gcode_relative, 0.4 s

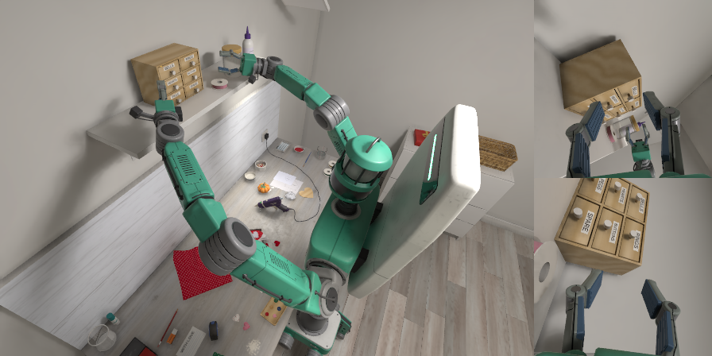R 687 -203 987, 74 66 17, -22 0 98, 53. L 687 118 988, 74 -66 17, -22 0 98, 53. Base. Camera 19 653 1386, 33 -64 -70, -87 -48 3

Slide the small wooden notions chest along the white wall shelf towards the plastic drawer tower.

T1 G91 G1 X64.6 Y19.5 Z-4.9 A1.5 B-0.1 C-7.7 S59.1
T2 G91 G1 X68.8 Y-17.9 Z-5.0 A-1.6 B0.0 C6.2 S59.3
